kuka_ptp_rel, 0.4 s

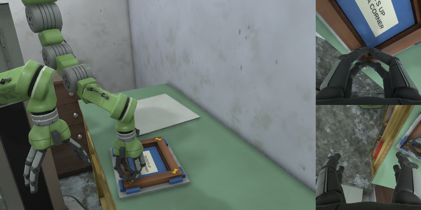R joints -14 32 51 23 130 135 53, 629 -65 206, 0 0 -100, 0 100 0, 126, tips 18 -74 147, 18 74 147, -18 74 147, -18 -74 147. L joints -3 25 34 33 37 -111 -113, 620 166 48, 1 -1 -100, 88 47 0, 0, tips 18 7 146, 18 -6 146, -18 -7 146, -18 6 146. Torso joints 779. Base. Camera 1250 -259 653, -68 61 -42, 69 73 -5

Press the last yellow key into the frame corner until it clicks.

R: PTP_REL {A1 0.07, A2 1.24, A3 -1.44, A4 -0.33, A5 0.45, A6 -0.62, A7 0.36}
L: PTP_REL {A1 0.05, A2 2.15, A3 -2.97, A4 -1.25, A5 -1.29, A6 2.66, A7 -1.37}
L: SET_index({index_x 0.0, index_y -1.3, index_z 0.1})
SET_base({forward -0.2, left 0.1, turn_left 0.05})
